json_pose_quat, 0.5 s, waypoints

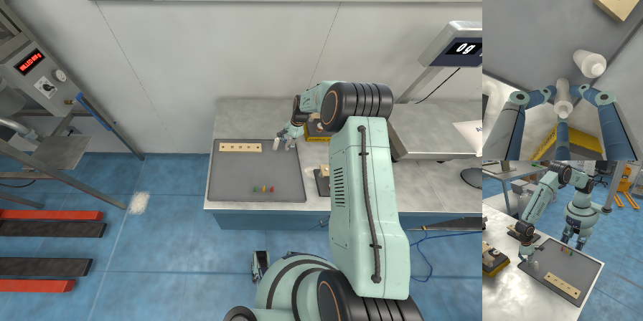R 598 -20 58, 0 0 -100, 100 2 0, 24, tips 0 -19 147, 18 10 147, -18 10 147. Base. Camera 40 212 782, 52 2 -85, 3 -100 0
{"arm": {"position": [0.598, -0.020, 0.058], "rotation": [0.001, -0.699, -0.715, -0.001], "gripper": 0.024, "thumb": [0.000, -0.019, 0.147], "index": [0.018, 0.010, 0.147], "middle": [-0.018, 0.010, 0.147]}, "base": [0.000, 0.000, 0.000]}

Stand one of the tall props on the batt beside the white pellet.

{"arm": {"position": [0.598, -0.020, 0.059], "gripper": 0.006, "thumb": [0.000, -0.010, 0.142], "index": [0.006, 0.004, 0.141], "middle": [-0.007, 0.004, 0.141]}}
